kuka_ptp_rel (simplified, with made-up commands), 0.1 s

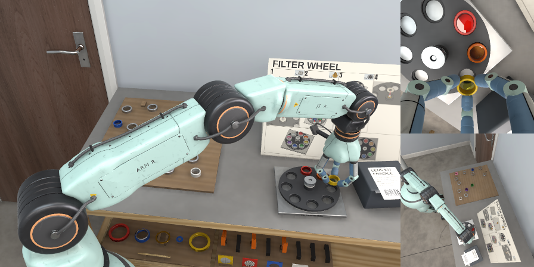R joints 65 63 41 7 73 11, 279 -629 61, -1 0 -100, 20 -98 -1, 26, tips 0 -21 147, 18 11 146, -19 11 147. Torso joints 281. Base. Camera -483 -313 829, 78 5 -63, 5 -100 -2

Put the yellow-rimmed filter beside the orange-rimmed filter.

PTP_REL {A1 -0.06, A2 0.25, A3 0.58, A4 0.03, A5 -0.84, A6 -0.04}
GRIP(11.2)
